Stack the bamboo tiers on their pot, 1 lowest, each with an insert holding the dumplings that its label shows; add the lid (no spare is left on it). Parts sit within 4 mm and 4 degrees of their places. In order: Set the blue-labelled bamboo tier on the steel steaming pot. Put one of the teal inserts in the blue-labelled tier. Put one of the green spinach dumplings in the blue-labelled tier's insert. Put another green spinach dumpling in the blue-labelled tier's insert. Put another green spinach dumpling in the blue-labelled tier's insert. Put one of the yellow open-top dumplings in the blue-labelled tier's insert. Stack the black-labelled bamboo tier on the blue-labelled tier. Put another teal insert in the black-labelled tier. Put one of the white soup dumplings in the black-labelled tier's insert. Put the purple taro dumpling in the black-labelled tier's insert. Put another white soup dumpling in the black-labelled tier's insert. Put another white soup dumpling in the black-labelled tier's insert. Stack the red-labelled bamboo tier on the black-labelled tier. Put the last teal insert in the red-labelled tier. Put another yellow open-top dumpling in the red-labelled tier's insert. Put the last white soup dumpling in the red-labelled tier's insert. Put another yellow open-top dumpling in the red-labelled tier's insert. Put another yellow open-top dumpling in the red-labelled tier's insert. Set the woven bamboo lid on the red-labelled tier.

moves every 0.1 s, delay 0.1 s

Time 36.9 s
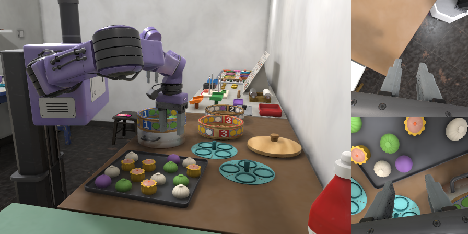C516 R498578476500600501413500549054e472507399 L472555609500600500401500484029e402536638

R499532455499492500500
R499527467
R499521480499496500500
R500512491
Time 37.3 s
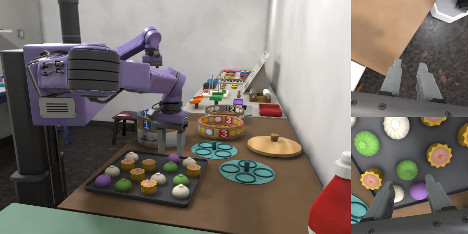C516 R497588461500600500409500542054e463515388 L472555609500600501401500484029e402536638

R500505497500499500500
hold
hold
hold
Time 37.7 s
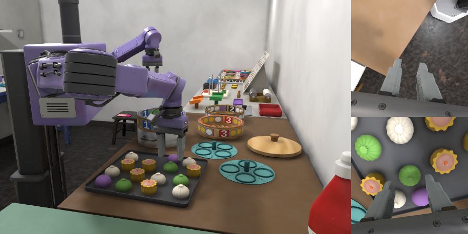C516 R497590460500600500409500541054e461517386 L472555609500600501401500484029e402536638

R500511500
R500521501
R499527501
R500525500
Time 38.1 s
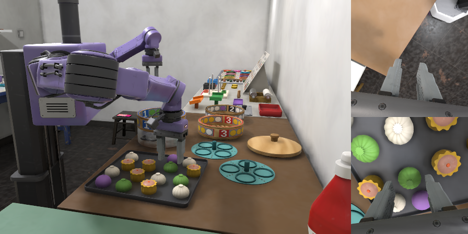C516 R497594460500600500409500541054e462518387 L472555609500600501401500484029e402536638

R500518500
R500511500
R500505500
hold
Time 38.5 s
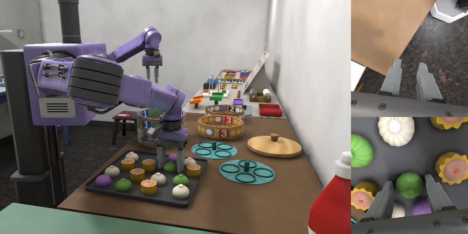C516 R497600460500600500409500541054e463520387 L472555609500600501401500484029e402536638

hold
R500500500500501500497
R500500500500501500496
hold
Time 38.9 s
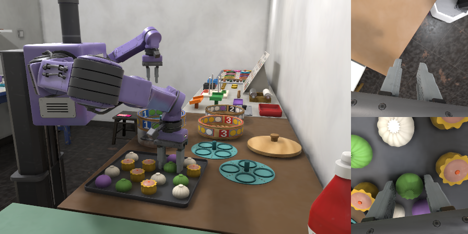C516 R497601460500600500409500541050e463521387 L472555609500600501401500484029e402536638

R500500500500500500497
hold
R500500500500500500497
hold
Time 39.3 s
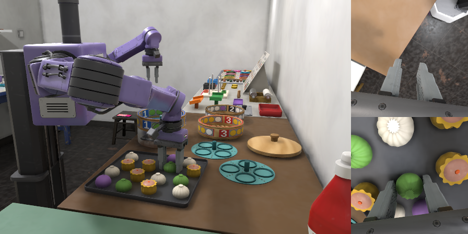C516 R497601460500600500409500541045e463520387 L472555609500600501401500484029e402536638

hold
R500498500
R500493500500500500497
R500485500500500500496e497497498
R500471500e494492496
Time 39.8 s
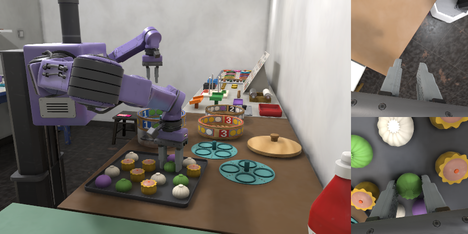C516 R497599460500600500409500542042e463520387 L472555609500600501401500484029e402536638

R499458501500499500500e494486498
R499450510500497500500e499479502
R498448521500494500500e508475511
R497452536500490500500e520473524
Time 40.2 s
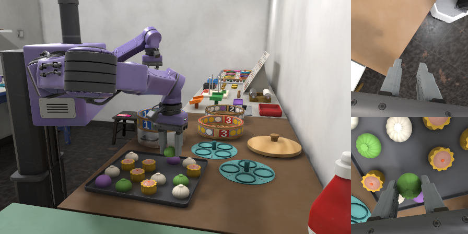C516 R497586461500600500408500540041e461516386 L472555609500600501401500484029e402536638

R496457547499486500500e527472532
R495465556499484500497e533476542
R494472560500483500496
R494478563500482501509
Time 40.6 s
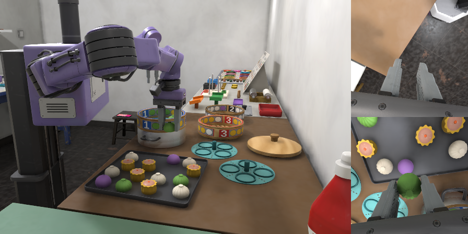C516 R496571477500600499403501525039e469507396 L472555609500600501401500484029e402536638

R494483564501482501497e529487554
R494488565501482500500e527493557
R494493565501482500500e524499559
R495499563501482500500e520502557
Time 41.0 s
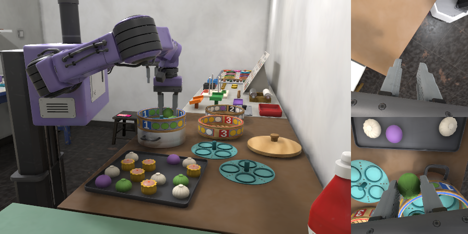C516 R494565499500600499400500504037e480501415 L472555609500600501401500484029e402536638

R495504557501484500500e515505553
R497506544501487500500e510506541
R498507530501491500500e506506527
R500504515e503504513
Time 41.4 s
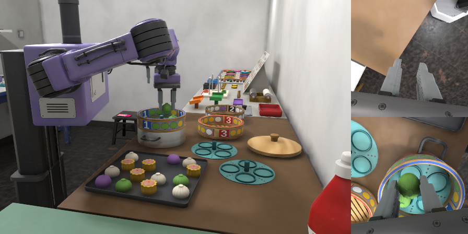C516 R492566518500600499401499485037e486502434 L472555609500600501401500484029e402536638

Re502504504
hold
hold
hold
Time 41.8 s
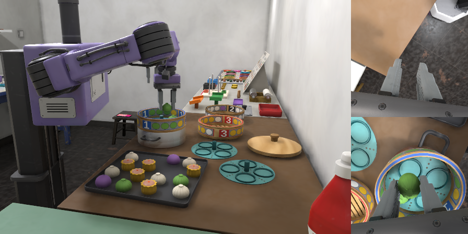C516 R492567520500600500401500483037e487503437 L472555609500600501401500484029e402536638

R499511500500500499500
R498522500
R498531500
R499531500e505519501
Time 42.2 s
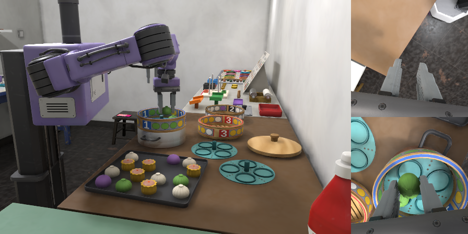C516 R492571520500600500401500483037e487505437 L472555609500600501401500484029e402536638

R500529500
R500524500
R500518500
R500511500
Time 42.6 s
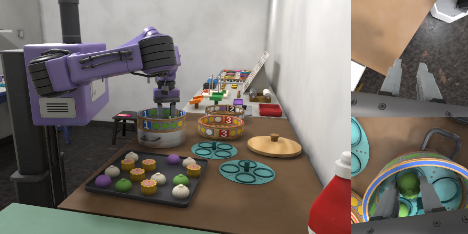C516 R492581521500600500401500483037e489511438 L472555609500600501401500484029e402536638

R500506500
R500502500501500500514
R500501500
hold
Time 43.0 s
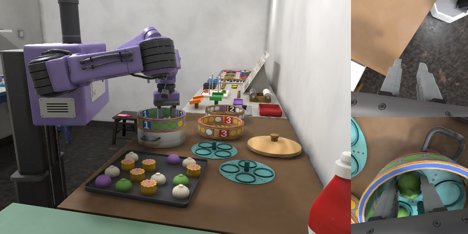C516 R492583521500600500401500483050e489512438 L472555609500600501401500484029e402536638

hold
R500499500
R500493500
R500485499
R500470498e496484496
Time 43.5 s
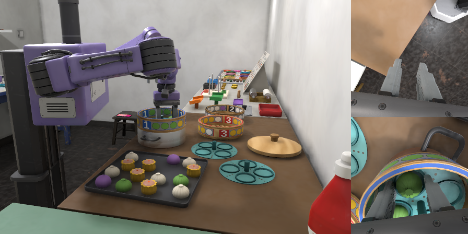C516 R492582521500600500401500483051e489512438 L472555609500600501401500484029e402536638

R501458494500499500503e494479492
R502453484500498500500e492478482
R504457471499495500500e490480470
R507470455499493500500e488489456
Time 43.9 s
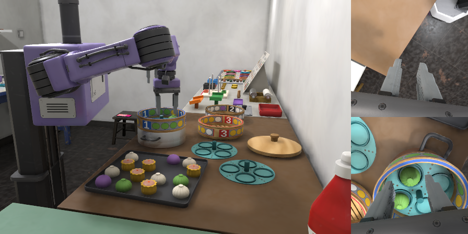C516 R493569518501600501402501482054e487506435 L472555609500600500401500484029e402536638

R509482442500491500500e485499446
R511495435500490500500e482509439
R511504432500490500500e478515439
R511512433499490500500e475521441
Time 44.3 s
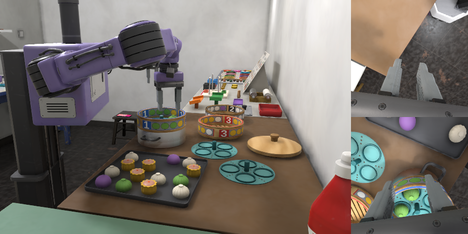C516 R496563499501600501404501471054e482504418 L472555609500600500401500484029e402536638

R510517434499490501500e472524445
R510521435499489501500e469526450
R510524436499489500500e465527452
R510527436499490500500
